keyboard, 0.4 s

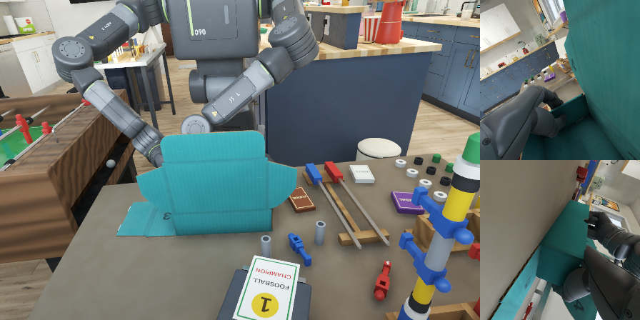R -163 398 526, -2 33 -94, 100 -1 -3, 19, tips 15 31 123, 25 76 126, 5 55 120, -9 41 61, -22 39 55. L 38 403 544, 27 93 -25, -96 29 4, 4, tips 17 -42 122, 24 -62 125, 7 -61 125, -10 -43 56, -22 -42 51. Base. Camera 450, -3 48 87, 100 5 0

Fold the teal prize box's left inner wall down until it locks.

R> s1 x19 thumb 4 37 -14 index -2 -13 -4 middle -1 -24 -7 L> x4
